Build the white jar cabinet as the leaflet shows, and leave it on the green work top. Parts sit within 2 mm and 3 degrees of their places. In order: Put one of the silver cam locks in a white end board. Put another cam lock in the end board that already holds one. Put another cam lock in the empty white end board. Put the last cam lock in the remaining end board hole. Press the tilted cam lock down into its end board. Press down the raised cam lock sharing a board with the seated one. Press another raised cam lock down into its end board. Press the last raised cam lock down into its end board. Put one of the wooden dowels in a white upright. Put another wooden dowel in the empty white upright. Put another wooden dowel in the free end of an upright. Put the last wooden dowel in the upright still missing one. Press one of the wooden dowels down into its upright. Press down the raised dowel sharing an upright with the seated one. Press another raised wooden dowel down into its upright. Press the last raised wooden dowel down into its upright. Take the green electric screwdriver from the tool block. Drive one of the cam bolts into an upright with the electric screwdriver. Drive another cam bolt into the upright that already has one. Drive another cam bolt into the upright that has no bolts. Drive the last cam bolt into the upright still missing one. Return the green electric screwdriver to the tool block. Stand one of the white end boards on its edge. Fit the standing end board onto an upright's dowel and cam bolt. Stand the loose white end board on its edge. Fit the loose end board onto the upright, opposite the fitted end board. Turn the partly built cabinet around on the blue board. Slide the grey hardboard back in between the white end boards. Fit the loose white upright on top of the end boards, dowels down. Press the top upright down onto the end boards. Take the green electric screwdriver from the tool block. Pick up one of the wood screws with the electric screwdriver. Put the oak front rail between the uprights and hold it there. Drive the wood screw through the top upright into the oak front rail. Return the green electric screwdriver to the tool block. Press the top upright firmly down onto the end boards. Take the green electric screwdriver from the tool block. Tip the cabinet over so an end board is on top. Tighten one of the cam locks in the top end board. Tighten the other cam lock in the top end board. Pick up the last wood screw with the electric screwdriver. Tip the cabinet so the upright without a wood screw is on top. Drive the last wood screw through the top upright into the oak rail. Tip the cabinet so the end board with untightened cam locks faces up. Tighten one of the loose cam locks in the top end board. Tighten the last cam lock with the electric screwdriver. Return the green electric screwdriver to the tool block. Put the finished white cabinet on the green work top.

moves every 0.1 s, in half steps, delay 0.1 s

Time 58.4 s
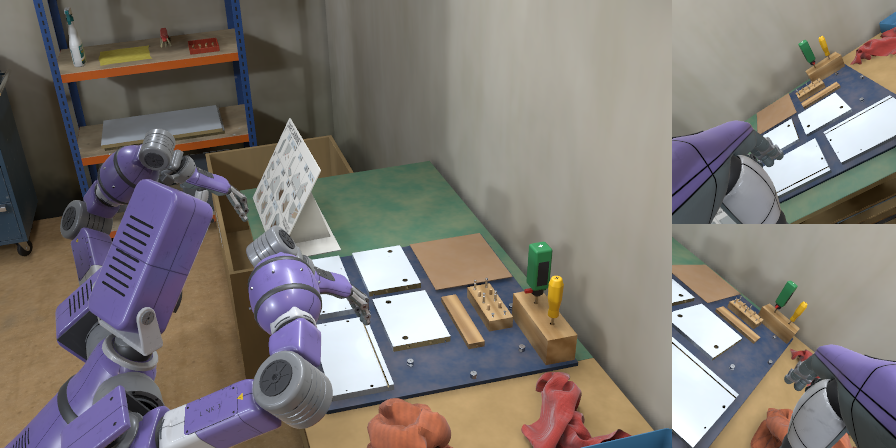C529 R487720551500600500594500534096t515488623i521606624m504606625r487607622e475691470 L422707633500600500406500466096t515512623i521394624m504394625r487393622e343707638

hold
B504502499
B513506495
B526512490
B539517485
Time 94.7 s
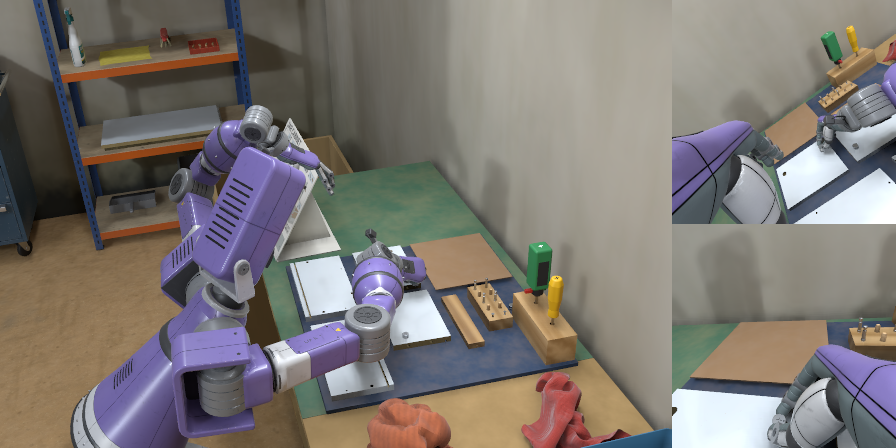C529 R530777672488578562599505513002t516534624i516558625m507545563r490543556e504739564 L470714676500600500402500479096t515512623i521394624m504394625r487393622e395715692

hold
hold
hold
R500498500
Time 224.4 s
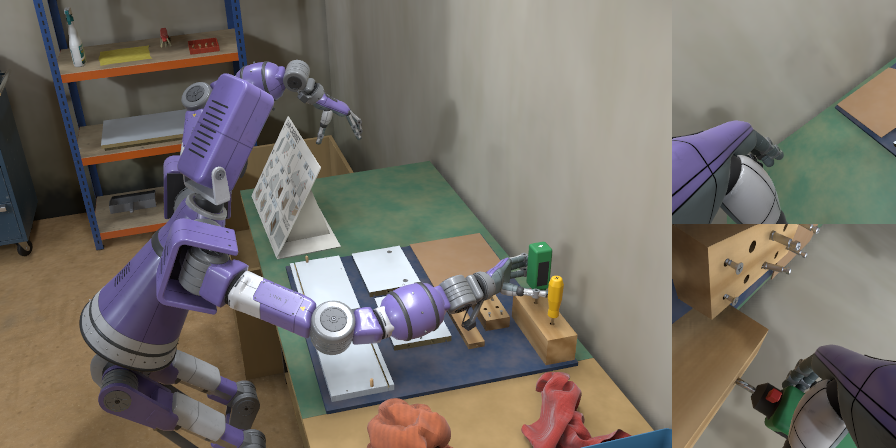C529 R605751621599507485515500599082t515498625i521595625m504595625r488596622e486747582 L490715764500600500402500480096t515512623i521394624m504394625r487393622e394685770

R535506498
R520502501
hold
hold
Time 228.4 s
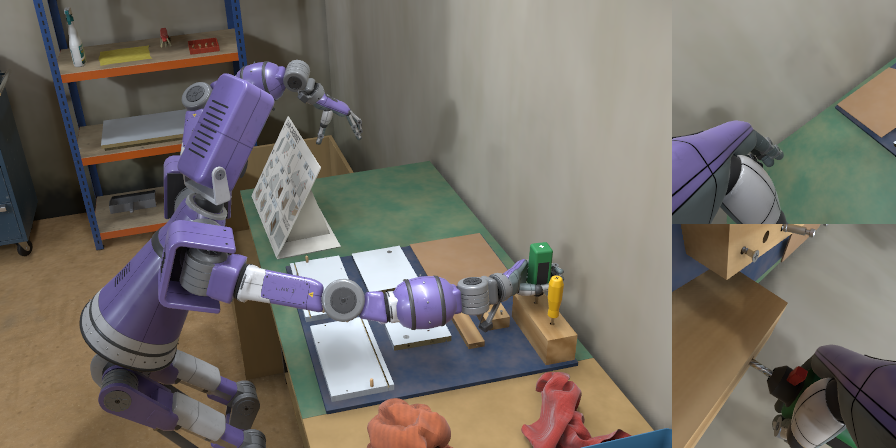C529 R615752620599507485515500599000t516543621i521560622m505550622r488555620e491742598 L490715764500600500402500480096t515512623i521394624m504394625r487393622e394685770

hold
Rt502520491i500490497m500495498r500496498
Rt505534479i500481492m500490495r501494497
Rt505535478i500480492
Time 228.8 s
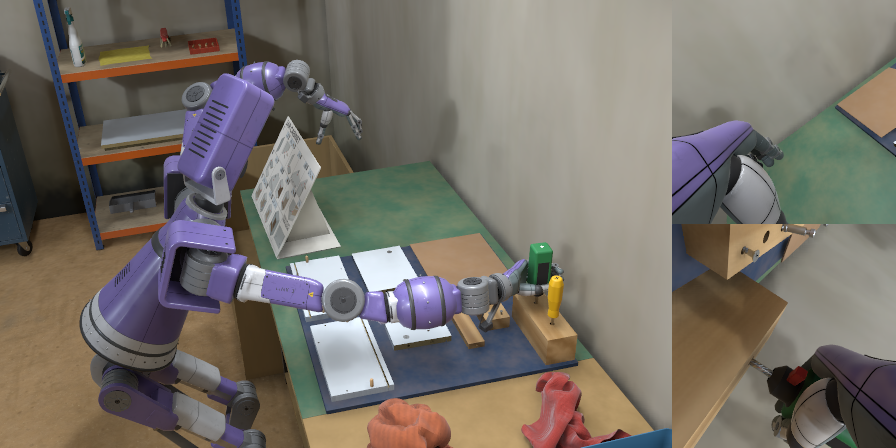C529 R615752620599507486514500599000t516543621i521560622m505550623r488554620e491742598 L490715764500600500402500480096t515512623i521394624m504394625r487393622e394685770

Ri499483493
Ri499486496r500497499
hold
hold
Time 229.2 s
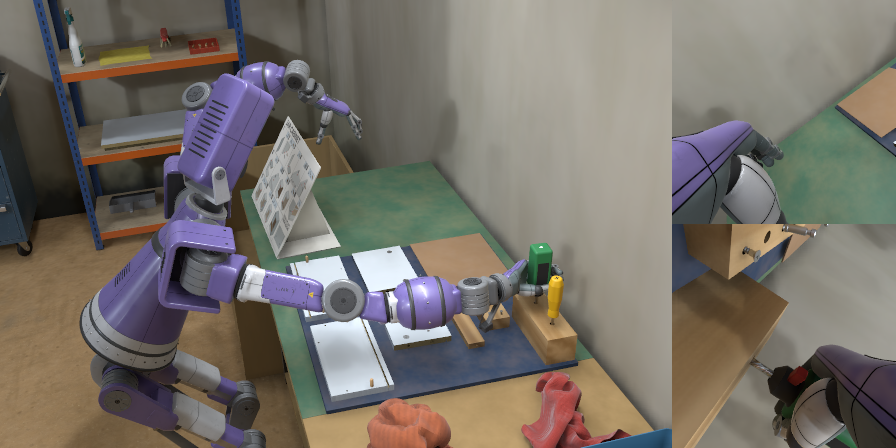C529 R615752619599507486514501599000t516543620i521557621m503548621r488552618e491742598 L490715764500600500402500480096t515512623i521394624m504394625r487393622e394685770

Ri499485494
R502496501
R502478501
R500460503
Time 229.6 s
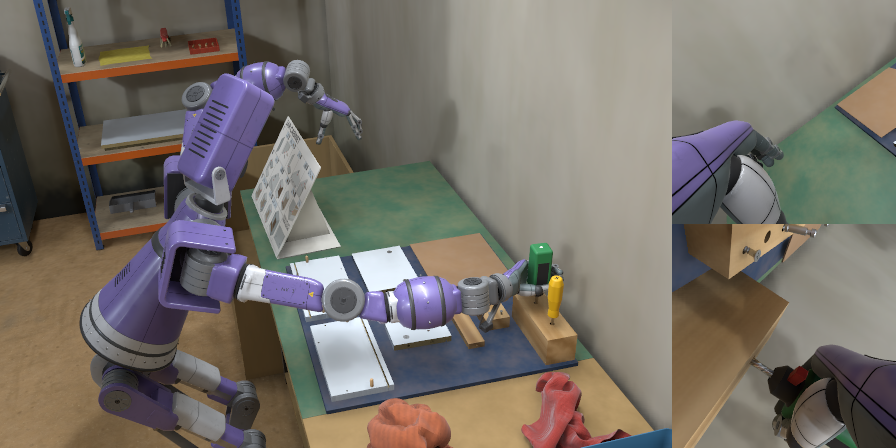C529 R615752619599507486514501599000t516543620i520557620m503548621r488552618e491742598 L490715764500600500402500480096t515512623i521394624m504394625r487393622e394685770

R499444502503500500500 L499500502
R499442502
R500438500
R496442505502498501500
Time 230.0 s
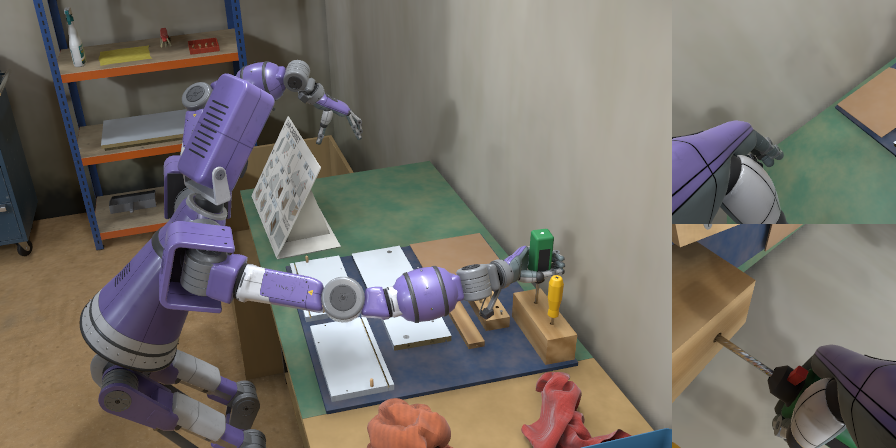C529 R615741620599506486514500599000t516543620i520557620m503548621r488552618e491739595 L490715765500600500402500480096t515512623i521394624m504394625r487393622e394685770

R478448521502492501500
R456464541500484500500e486506442
R436488559500476500500e480518437
R424504570498470499500t503534479r501497499e478524445
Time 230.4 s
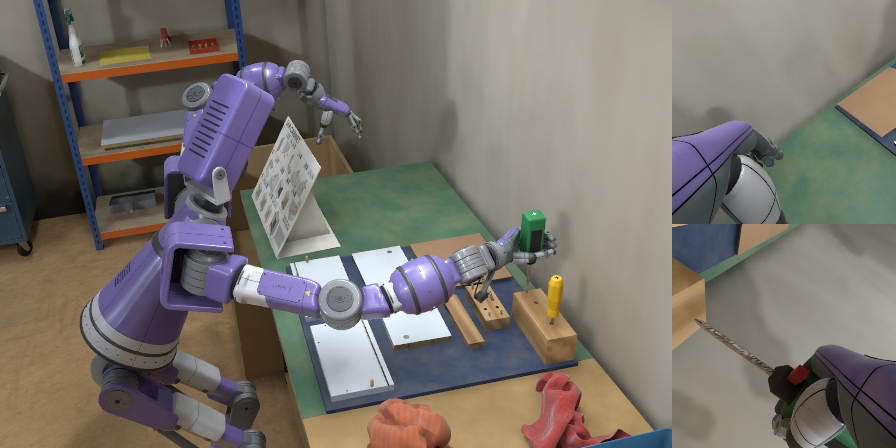C529 R610732624599506492508501600000t517543620i520557620m503548621r488552618e490737588 L490716765500600500402500480096t515512623i521394624m504394625r487393622e394685770

R425508568498472499500e481526461
R435510560498474499500e483524473
R461518538500484500500
R480524517500492500500
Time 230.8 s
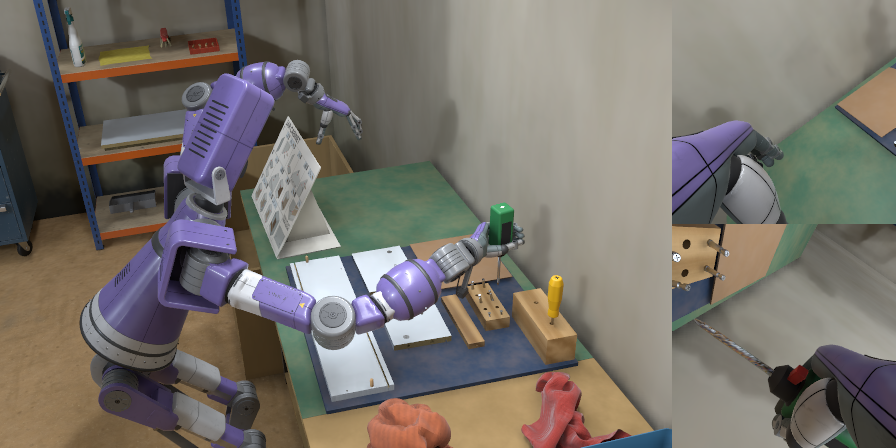C529 R594734640599505513487502599000t517543620i520557620m503547621r488551618e486742578 L490715765500600500402500480096t515512623i521394624m504394625r487393622e394685770

R493518505
R500504500499498502500
hold
R500498500
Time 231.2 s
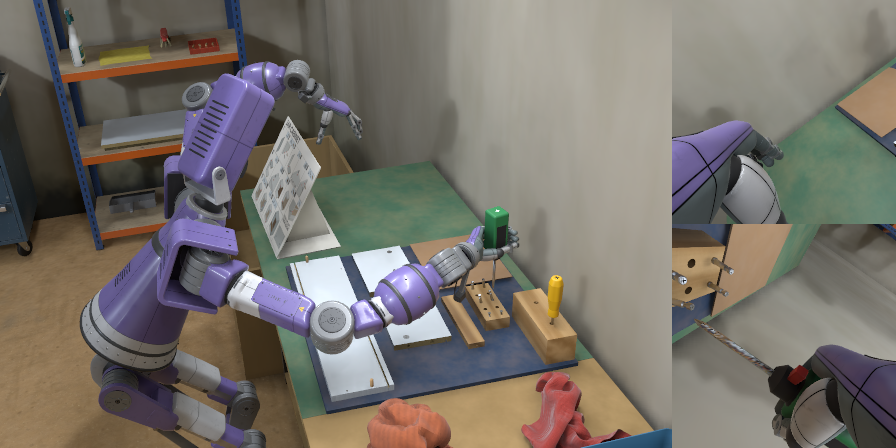C529 R593737641599505515485502599000t517543620i520557620m503547621r488551618e485745578 L490715765500600500402500480096t515512623i521394624m504394625r487393622e394685770

R497500500
R492500501498500496500
R487498503496500492500t502534479
R483498504496502489500
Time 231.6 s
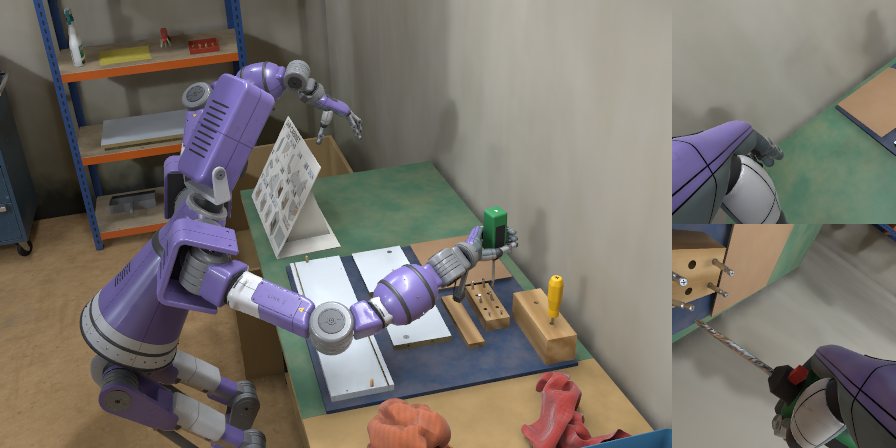C529 R592737642599504515485503599000t517543620i520557620m503547621r488551618e485745577 L490715765500600500402500480096t515512623i521394624m504394625r487393622e394685770

R481498505495502488500
R479500506495500488500
R481498505495500488500
R482498506495500488500
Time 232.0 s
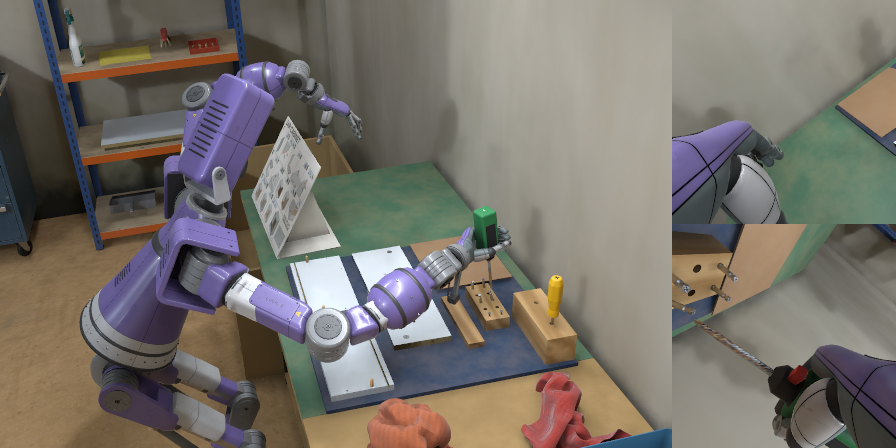C529 R588737643599494514486508599000t516543620i520557620m503547621r488551618e482747574 L490715765500600500402500480096t515512623i521394624m504394625r487393622e394685770

R482498506495500488500
R481498507495500488500
R481498505495500488500
R483498504496500489500
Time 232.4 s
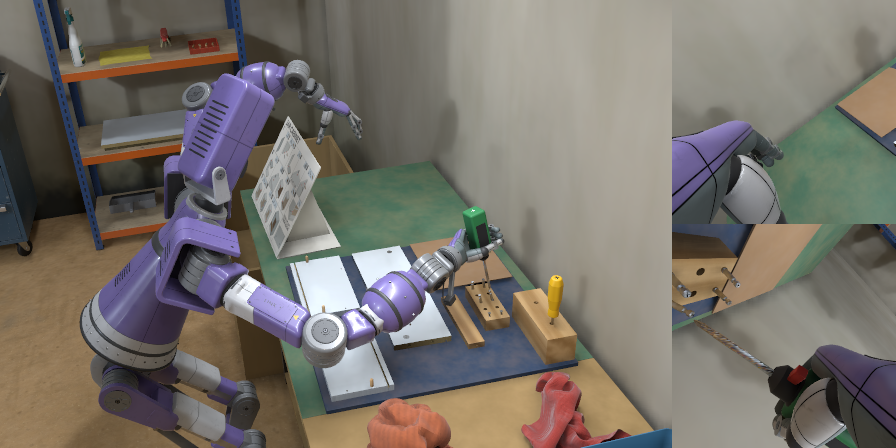C529 R584736644598485514488514598000t516543620i520557620m503547621r488551618e481748572 L490715765500600500402500480096t515512623i521394624m504394625r487393622e394685770

R486500504496500492500
R492498504498500496500
R497498500t502533480m502492496r500497499
hold
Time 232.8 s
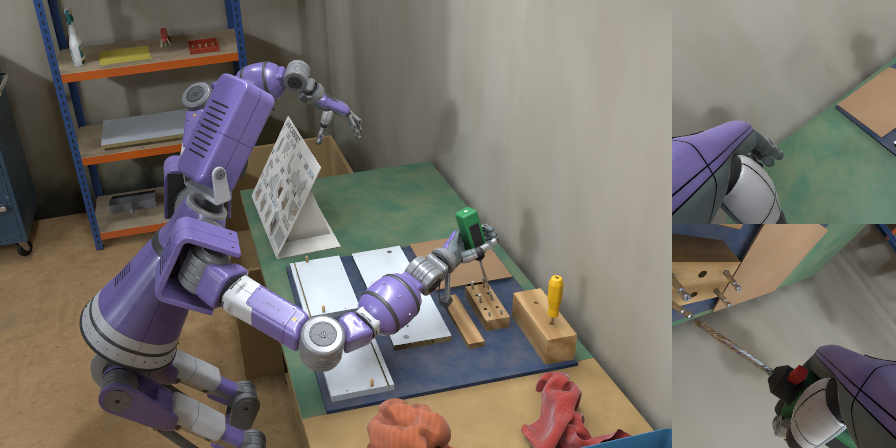C529 R582736645597480515489516598000t516543620i520557620m503547621r488551618e479749570 L490715765500600500402500480096t515512623i521394624m504394625r487393622e394685770

hold
R494500498501500496500
R488500495502498494500
hold
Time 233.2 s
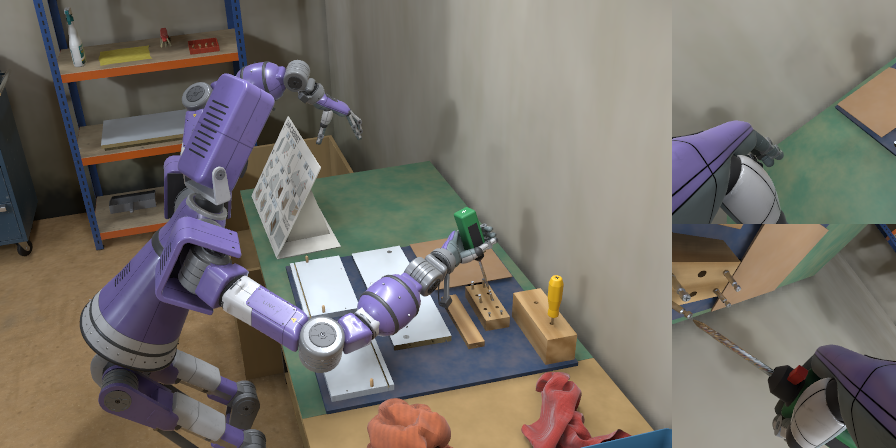C529 R581736645597479515489516598000t516543620i520557620m503547621r488551618e479749569 L490715765500600500402500480096t515512623i521394624m504394625r487393622e394685770

R498498499501500498500
hold
R500500500
hold
